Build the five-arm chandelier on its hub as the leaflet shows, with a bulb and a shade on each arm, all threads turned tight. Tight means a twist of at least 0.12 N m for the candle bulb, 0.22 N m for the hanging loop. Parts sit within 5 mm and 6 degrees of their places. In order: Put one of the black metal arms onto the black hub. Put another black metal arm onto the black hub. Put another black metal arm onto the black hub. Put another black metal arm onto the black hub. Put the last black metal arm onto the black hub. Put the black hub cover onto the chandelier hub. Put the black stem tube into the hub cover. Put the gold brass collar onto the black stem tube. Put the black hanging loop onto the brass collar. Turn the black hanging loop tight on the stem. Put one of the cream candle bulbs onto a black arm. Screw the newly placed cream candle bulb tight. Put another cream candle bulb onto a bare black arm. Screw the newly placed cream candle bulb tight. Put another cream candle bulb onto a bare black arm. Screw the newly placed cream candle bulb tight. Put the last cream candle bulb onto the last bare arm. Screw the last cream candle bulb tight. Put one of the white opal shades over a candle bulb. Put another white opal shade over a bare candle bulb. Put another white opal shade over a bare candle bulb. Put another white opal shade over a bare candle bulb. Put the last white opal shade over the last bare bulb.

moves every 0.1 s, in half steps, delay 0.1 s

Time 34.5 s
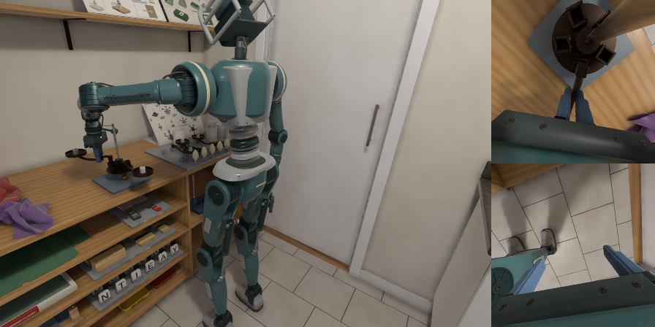C524 R538738587500600500567500574110e547608588 L336631531500600500498500400010e374546475

L500512500
L500512500
L500510500
L499510502
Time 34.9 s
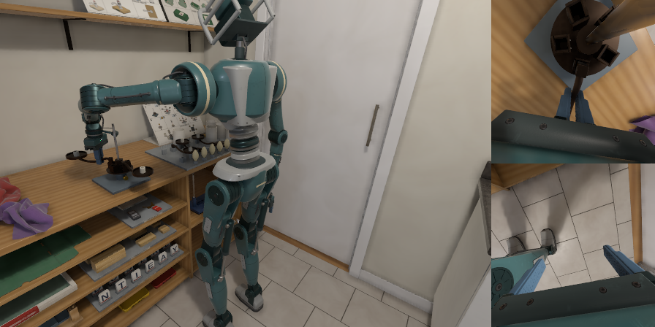C524 R538738587500600500567500574110e547608588 L336634531500600500498500400010e374547476

L499510502
L498510499
L498510499
L498512499
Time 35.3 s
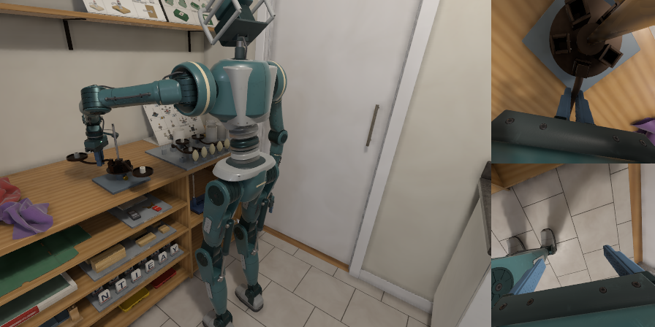C524 R538738587500600500567500574110e547608588 L336635531501600500497500400010e374548477

L500500500
hold
hold
L498500499
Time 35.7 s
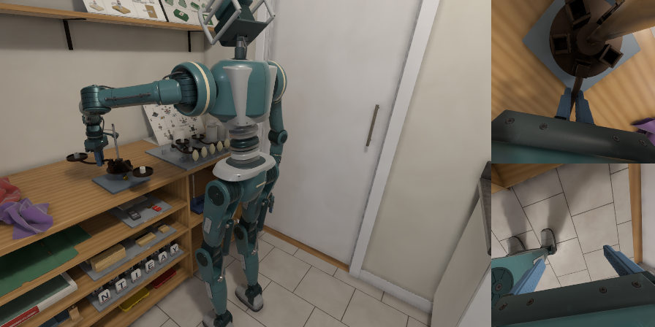C524 R538738586500600500567500574110e547608588 L336635531500600500498500400010e374548476

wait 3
L497500501
L497502501
L496506500
L496510500
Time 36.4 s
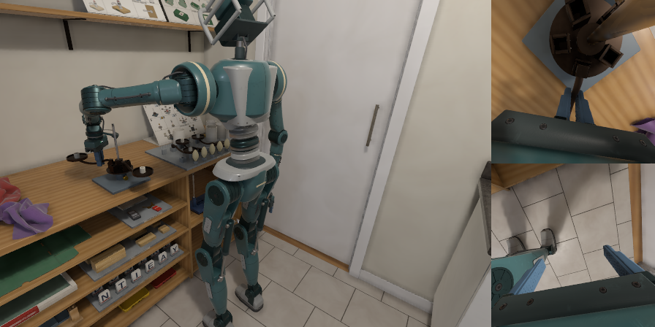C524 R538738587500600500567500574110e547608588 L336635531500600500498500400010e374548477

L496512500
hold
hold
L497502501
hold
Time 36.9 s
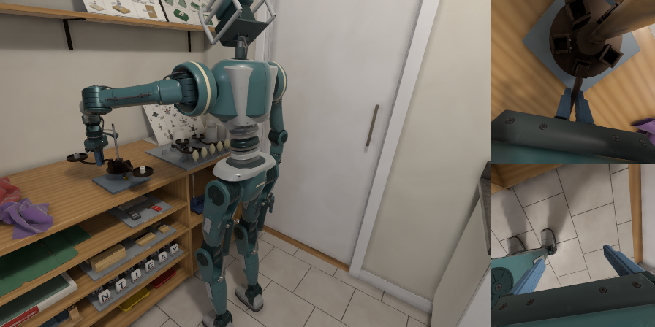C524 R538738586500600500567500574110e547608588 L336635531501600500498500400010e374548477

hold
hold
hold
hold
L500500500
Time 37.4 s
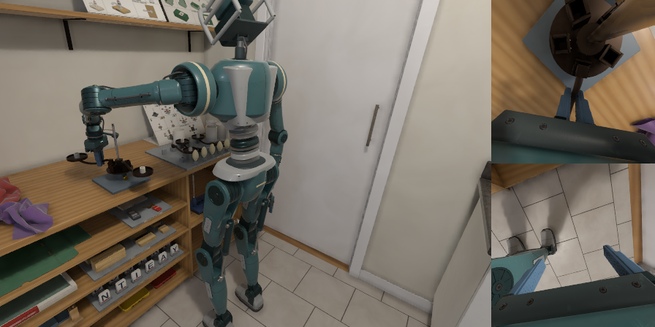C524 R538738587500600500567500574110e547608588 L336635531500600500498500400010e374548476

hold
L500500500500500500500
hold
L500502500500500500515
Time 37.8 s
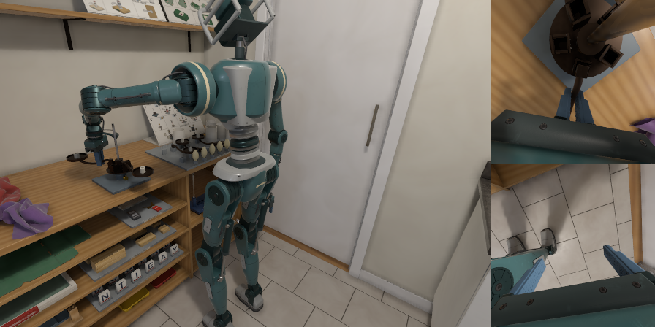C524 R538738587500600500567500574110e547608588 L336635531500600500498500400010e374548476

hold
hold
hold
L500494500
